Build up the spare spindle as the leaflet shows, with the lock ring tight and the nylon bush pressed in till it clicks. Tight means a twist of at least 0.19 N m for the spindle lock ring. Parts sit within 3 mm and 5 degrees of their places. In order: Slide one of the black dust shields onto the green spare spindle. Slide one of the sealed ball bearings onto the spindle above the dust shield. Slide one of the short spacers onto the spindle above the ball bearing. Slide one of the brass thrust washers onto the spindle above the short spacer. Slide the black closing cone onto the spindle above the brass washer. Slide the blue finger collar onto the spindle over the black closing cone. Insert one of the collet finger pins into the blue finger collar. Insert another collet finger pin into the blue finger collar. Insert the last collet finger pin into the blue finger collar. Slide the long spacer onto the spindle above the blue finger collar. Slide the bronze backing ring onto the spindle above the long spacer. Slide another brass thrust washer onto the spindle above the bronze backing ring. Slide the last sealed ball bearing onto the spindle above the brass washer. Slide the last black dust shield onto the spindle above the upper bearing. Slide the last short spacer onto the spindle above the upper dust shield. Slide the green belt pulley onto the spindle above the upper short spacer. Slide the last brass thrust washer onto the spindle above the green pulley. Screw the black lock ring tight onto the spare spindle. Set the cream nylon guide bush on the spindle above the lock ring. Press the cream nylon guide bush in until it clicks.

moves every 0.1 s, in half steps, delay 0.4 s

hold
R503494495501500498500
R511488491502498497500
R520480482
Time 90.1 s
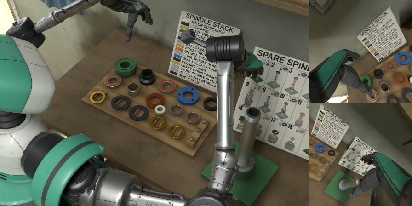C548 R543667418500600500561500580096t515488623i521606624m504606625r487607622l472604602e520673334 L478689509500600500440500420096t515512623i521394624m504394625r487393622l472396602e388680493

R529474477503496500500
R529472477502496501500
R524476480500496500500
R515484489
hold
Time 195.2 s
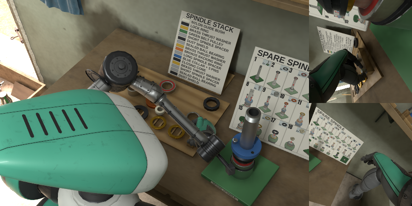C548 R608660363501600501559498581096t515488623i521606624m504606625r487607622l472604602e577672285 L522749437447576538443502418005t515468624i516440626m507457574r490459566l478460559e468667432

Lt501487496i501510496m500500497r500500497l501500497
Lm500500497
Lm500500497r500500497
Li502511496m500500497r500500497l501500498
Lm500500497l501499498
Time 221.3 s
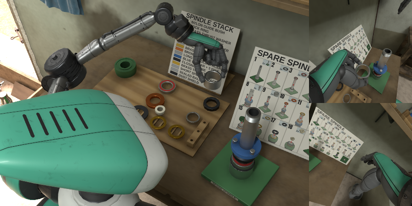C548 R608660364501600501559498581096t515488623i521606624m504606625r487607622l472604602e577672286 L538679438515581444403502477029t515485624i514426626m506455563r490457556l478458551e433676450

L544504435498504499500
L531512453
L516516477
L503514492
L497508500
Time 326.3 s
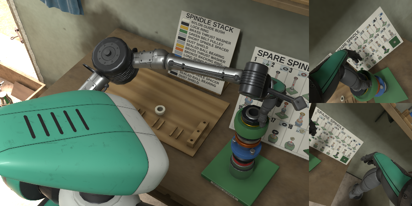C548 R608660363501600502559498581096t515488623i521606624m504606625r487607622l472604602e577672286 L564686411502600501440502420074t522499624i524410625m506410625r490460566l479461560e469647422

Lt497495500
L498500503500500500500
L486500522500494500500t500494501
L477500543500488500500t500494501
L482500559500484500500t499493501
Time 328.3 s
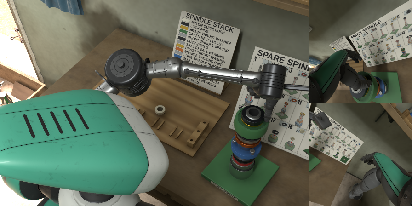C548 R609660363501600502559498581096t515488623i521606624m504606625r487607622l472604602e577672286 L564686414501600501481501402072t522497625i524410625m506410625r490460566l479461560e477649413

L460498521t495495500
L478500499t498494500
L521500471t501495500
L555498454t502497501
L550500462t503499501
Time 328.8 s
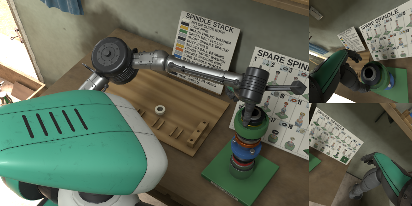C548 R608660363501600502559498581096t515488623i521606624m504606625r487607622l472604602e577672286 L551686416501600502494502400078t513503624i524410625m506410625r490460566l479461560e471646419

L522500484
hold
hold
hold
hold
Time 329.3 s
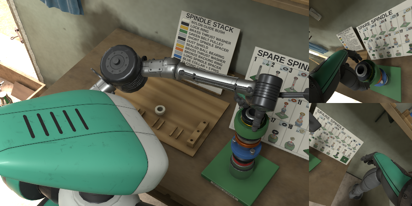C548 R609661363501600502559498581096t515488623i521606624m504606625r487607622l472604602e577672286 L558686409500600501494501400072t515497624i524410625m506410625r490460566l479461560e476647413

L501500498500498500500t500495500i500506500m500506500
Lt500490500i500512500m500511500
Lt500489500i500513500m500512500
Lt500490500i500505500m500505500
L498498499t500499500i500501500m500501500
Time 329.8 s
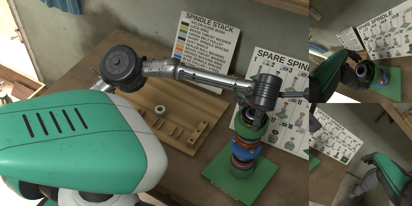C548 R608660363501600501559498581096t515488623i521606624m504606625r487607622l472604602e577672286 L558686409500600501495501400070t515496625i523411625m506411625r490460566l479461560e476647413

Lt500491499i500503500m500503499r500500498l500499498
Lt501485498i499507499m500507498r500500497l500500497
Lt501484498i499509499m500509498l501500497
L500498500500516500500t501483498i499511499m500511498r500500497l501500497
L500498500500544500500r500500497e470490535
L498498499500566500500t500482498l500500498
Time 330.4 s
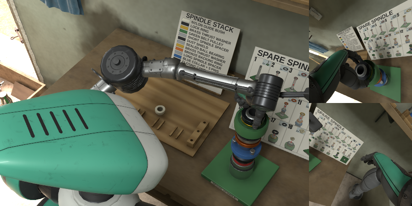C548 R608660363501600501559498581096t515488623i521606624m504606625r487607622l472604602e577672286 L558686409500600501495501400055t515489624i524419625m507418625r490460564l479461558e476648413

L498498499500574500500r500500497l500500498
L500498497500560500500
Lt495482498r500499497l500499498
L501498496500510500500
Lt493482498m500508499l500499498
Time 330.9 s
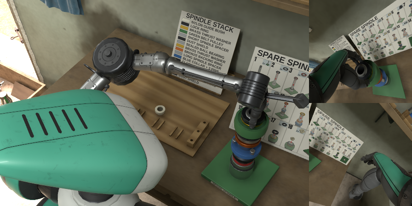C548 R608660364501600501559498581096t515488623i521606624m504606625r487607622l472604602e577672286 L557686410501600501458501409054t519489624i523419625m506420625r490460560l479461554e469647422

Lt493482498r499499499
Lt497491499i500505499m500505499
Lt501500500i500501500m500501500r500500501l500500501
Lt501501500i500499500m501500500
Lt501502500i500499500m501499500
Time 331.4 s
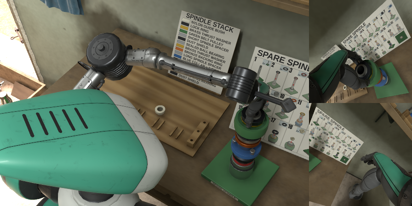C548 R608660364501600501559498581096t515488623i521606624m504606625r487607622l472604602e577672286 L557686410501600501446502416054t518489625i523419625m506419625r490459557l479460552e467647425

Lt500502500i500498500m501498500
Lt500503500i500498500m500498499
L500500500t498506500i500492500m500492499r500500502l501501502
Lt497505500i501494500r500501504l501502503
Lm500495500l500501505
Lt498501500r500502503l500500504
Lr500500502
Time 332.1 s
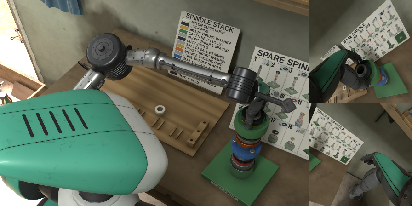C548 R608660363501600501559498581096t515488623i521606624m504606625r487607622l472604602e577672285 L558686409501600501445502416064t519493625i523414625m506414625r490459559l479460553e467647425

Lt499500500r500500502l500500502
L500498500
Lr500500502
L493488507
L483474517498498499500r500499501
L464476536498488499500e467484518
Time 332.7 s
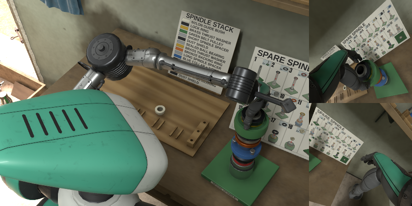C548 R608660363501600501559498581096t515488623i521606624m504606625r487607622l472604602e577672286 L558686409501600501446502416072t516497625i524410625m506409625r490461564l478461559e467648425

L446496558500474500500e457486526
L435522574502464501500
L428544579500458500500
L427558581500456500500
L427566581500456500500
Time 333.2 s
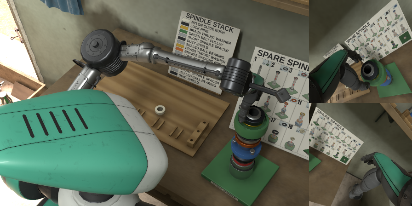C548 R608660363501600502559498581096t515488623i521606624m504606625r487607622l472604602e577672286 L551683416501600501453501412072t516497625i524410625m506409625r491460565l478461559e461645428

L428570579502456501500e456524535
L428572576500458503500e456522530
L429574575500458503500
L430576573499458502500
L430578573500460500500
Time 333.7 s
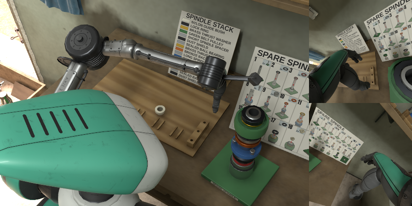C548 R608660363501600502559498581096t515488623i521606624m504606625r487607622l472604602e577672286 L533698436501600502489502401072t516497625i524410625m506409625r491460566l478461559e449651439

L430578573500462500500
L429578572502462501500e464534519
L430580570502462501500e464532516
L433576565500464500500e465534514
L437572561500468500500e469534512
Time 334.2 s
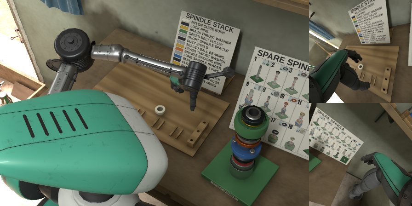C548 R608660363501600502559498581096t515488623i521606624m504606625r487607622l472604602e577672286 L514717455500600501525501403072t516497625i524410625m506409625r491460566l478461559e437660446

L447558550500478500500
L456544537
L471528523
L489512509
hold
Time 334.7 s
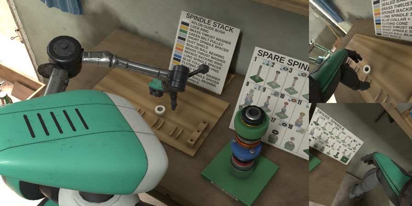C548 R608660364501600501559498581096t515488623i521606624m504606625r487607622l472604602e577673286 L498736471500600501552501414072t516497625i524410625m506409625r491460566l478461559e428668450

hold
L500498500
L500508500t499495500i500506500m500506500
L498524499500498500500t499490500i500512500m500511500
L498540499t500489500m500512500
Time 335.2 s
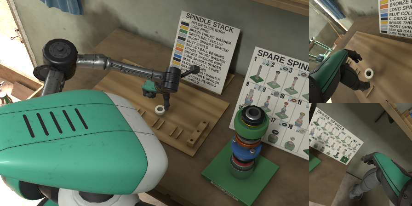C548 R608660363501600501559498581096t515488623i521606624m504606625r487607622l472604602e577673286 L494740474499600501552501415072t516497625i524410625m506409625r491460566l478461559e425670450

L500548500t500497500i500505500m500505500
L500546500t500497500i500502500m500503500
L500538500t500497500e510510500
L500524500
Lt500497500i500503500m500502500
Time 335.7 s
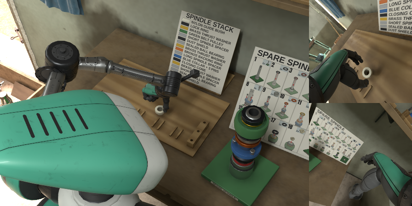C548 R608660363501600501559498581096t515488623i521606624m504606625r487607622l472604602e577673286 L494747474499600501553501415051t515487625i524421625m506421625r491460566l478461559e427673450

Lt500499500i500501500m500501500
hold
Li500499500
Lt500495500i500506500m500505500
Lt500489500i500512500m500511500
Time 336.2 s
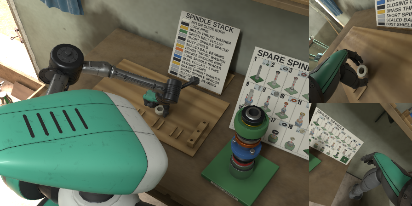C548 R608660363501600501559498581096t515488623i521606624m504606625r487607622l472604602e577672286 L494753474499600501553502415046t515484625i524423625m506422625r491460566l478461559e428675450

Lt500488500i500512500m500511500
Lt500488500i500512500m500512500
Lt500496498i499501499m500500499
Lt501489497i499502498m500502498r500500498l501499498
Lt502482495i498504498m500504497r500500497
Li499507498m500507498l501499497
Li499509498m500508497r500500497
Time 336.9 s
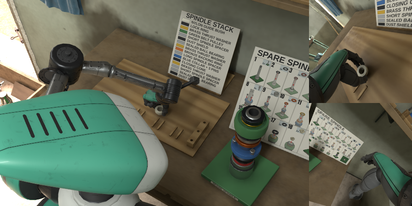C548 R608660363501600501559498581096t515488623i521606624m504606625r487607622l472604602e577672286 L494753474499600501553502415031t515479626i525433626m506432626r491460566l478461559e428675450

Lr499500497l500500498
L501490498l500500498
L501472498r500500497l500500498
L509450494500504500500
L523430489500510500500r500499497l500499498
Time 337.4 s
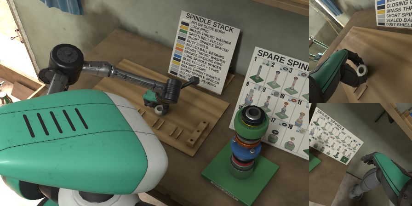C548 R608660363501600501559498581096t515488623i521606624m504606625r487607622l472604602e577672286 L494753474499600501553502415030t515476624i524431625m506430625r491460562l479460556e428675450

L542412476500520500500
L558402463500530500500e523452489
L570398454500536500500r500499499l500499498
L573398449500540500500
L571404442500540500500
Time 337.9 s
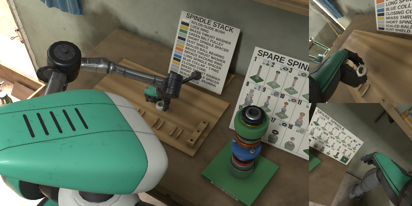C548 R608660363501600501559498581096t515488623i521606624m504606625r487607622l472604602e577672286 L497742473500600501549501413030t515476624i524431625m506430625r490459558l478459553e428670450

L569404441500540500500r499499499e531456481
L569404439500538500500e540454475
L569404434500536500500e539458474
L567404430500536500500e541460470
L567404427500534500500e542458466
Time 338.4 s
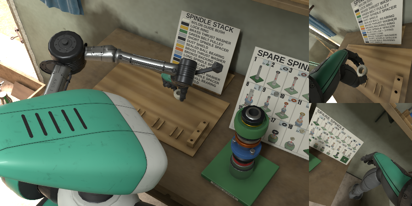C548 R608660363501600501559498581096t515488623i521606624m504606625r487607622l472604602e577672285 L515716460500600502518502402030t515476624i524432625m506430625r490458557l478458551e436658446

L565410423500534500500
L565414419498532499500
L568418416500530497500
L567426410500526497500e556470446
L566442407500520500500e561472435
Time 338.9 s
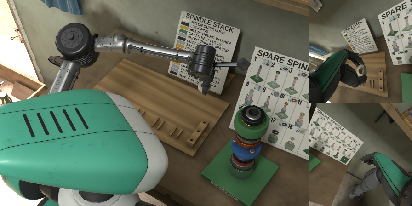C548 R608660363501600501559498581096t515488623i521606624m504606625r487607622l472604602e577672286 L533692443500600502486502401030t515476624i524432625m506430625r489458556l478458551e448647438

L562466409500512500500e562482434
L553492422
L540510440
L524518463
L509518484
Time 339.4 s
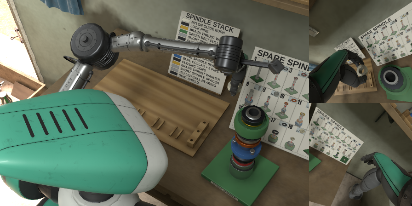C548 R608660364501600501559498581096t515488623i521606624m504606625r487607622l472604602e577672286 L548674423500600501465501406030t515476624i524432625m506430625r489458556l478458551e460641427

L501514498
hold
hold
hold
L500504497
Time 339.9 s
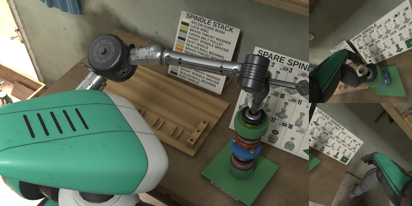C548 R608660363501600501559498581096t515488623i521606624m504606625r487607622l472604602e577672286 L558676409500600501463501407030t515476624i524432625m506430625r489458556l478458551e470642417

L501510496
L500516497
L498516499
L500514500
L500514500
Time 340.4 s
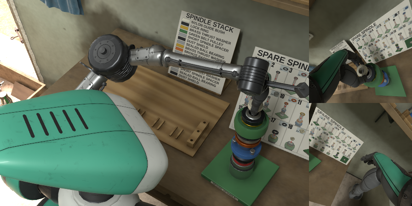C548 R608660363501600501559498581096t515488623i521606624m504606625r487607622l472604602e577672286 L558677409501600501463501407030t515476624i524432625m506430625r489458556l478458551e470643418

hold
hold
hold
Lt501488498i499506499m500506499
Lt500496500i500502500m500502500
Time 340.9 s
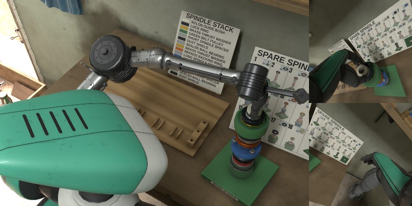C548 R608660363501600501559498581096t515488623i521606624m504606625r487607622l472604602e577672286 L558681409501600501463502407030t515476624i524432625m506430625r489458556l478458551e470644419

Lt500501500i500499500m500499500
Lt500501500i500499500
Lt500501500i500498500m500498500
Lt501502500i500497500m500498500
Lt501504500i500496500m500496500
Li500496500r500500501l500500501
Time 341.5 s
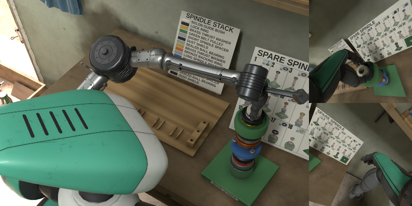C548 R608660363501600501559498581096t515488623i521606624m504606625r487607622l472604602e577672286 L558682409501600501463501407033t515478625i524431626m506429625r489458556l478458551e470644419

Lt500502500m500498500r500500503l500502504
Lr500501503l500501503
Lr500502507l501502505
Ll500500503
L500498500r500500504l500499503
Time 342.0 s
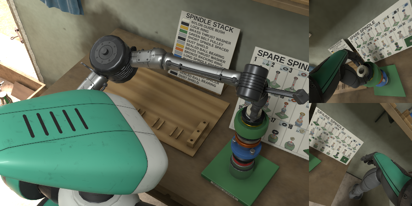C548 R608660363501600501559498581096t515488623i521606624m504606625r487607622l472604602e577672286 L558681409501600501463501407041t515482625i524426626m506425625r490458557l478458551e470644419

L500496500r500500502l501500502
L500492500r500500502l501500501
L498482499
L498476499l500501501
L498482499l501501502
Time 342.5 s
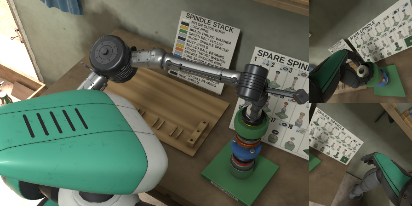C548 R608660363501600501559498581096t515488623i521606624m504606625r487607622l472604602e577672286 L558681409501600501463501407042t515482625i524425626m506425625r490459564l478459557e470644419

L500492500l500501501
hold
hold
Lt500496500i500504500m500503500
Lt500491500i500509500m500508500
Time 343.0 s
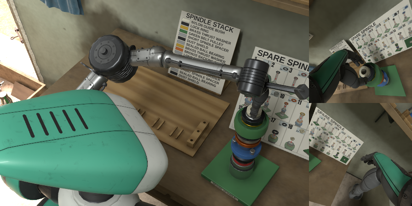C548 R608660363501600501559498581096t515488623i521606624m504606625r487607622l472604602e577672286 L558678409501600501463501407042t515482625i524425626m506425625r490460566l478461559e470643418

Lt500487500i500513500m500512500
Lt500488500i500506500m500511500
Lt500495500i499506500m500505500
Lt500499499l501500500
Lt500492497i499507498m500504498r500500499l501500499
L500508500t500498500i500501500m500502500r501500500l501500500
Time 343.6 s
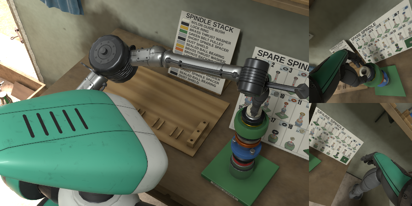C548 R608660363501600501559498581096t515488623i521606624m504606625r487607622l472604602e577672286 L558678409501600501463501407022t515472625i524435626m506434625r490460566l478461559e470643418

L498516499t500494499i500503499m500503499r500500499
L500520500t501488496i499506498m499505498r500500497l500499498e498500503
L500522500t499503501i500498501m500499501r500500501l500500501
L500526503i501496501
L501528506t500509503r500500502
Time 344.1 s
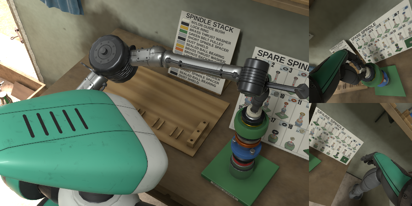C548 R608660363501600501559498581096t515488623i521606624m504606625r487607622l472604602e577672286 L558679409501600501463501407009t516465624i523441625m506440625r490460566l479461559e470644418

L503530507t499510503
L503532507t499512503i501493502m500496502
Lt499513503i501493502
Lt499514504i501492502m500495502
L504522505t499515504m500494502
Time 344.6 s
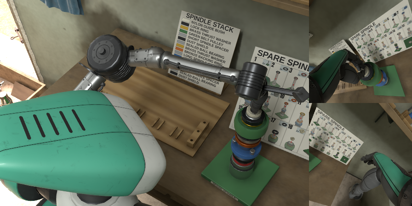C548 R608660363501600502559498581096t515488623i521606624m504606625r487607622l472604602e577672285 L557679408502600501463502407003t516461622i523443624m506442624r490460566l479461560e470643418

L502510504t499516504i501491502
L502500504t498517503i501493502m501495502
L500492500t498516503
L498492496t498514502i500502500m500500501
L498492496t499500500i499505499m500503499
Lt501491499
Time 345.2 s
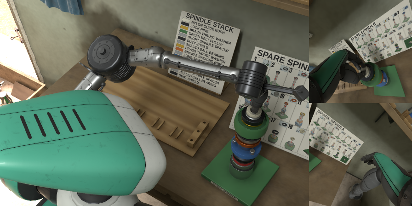C548 R608660363501600502559498581096t515488623i521606624m504606625r487607622l472604602e577672285 L558679409502600501464502407010t516463624i524438625m506439625r490460566l479461560e470643418

Lt501489498m500502499
hold
hold
L500500500
L499500502
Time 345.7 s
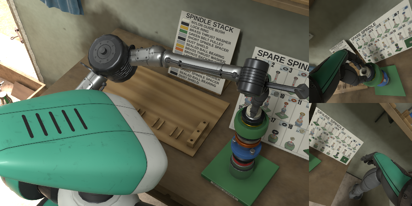C548 R608660363501600502559498581096t515488623i521606624m504606625r487607622l472604602e577672286 L558677409501600501463501407019t514473626i523438626m507438625r490460566l479461560e470643418

hold
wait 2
L500500500t500506500i500494500m500494500
Lt500512500i500489500m500489500
Lt500513500i500487500m500487500
hold
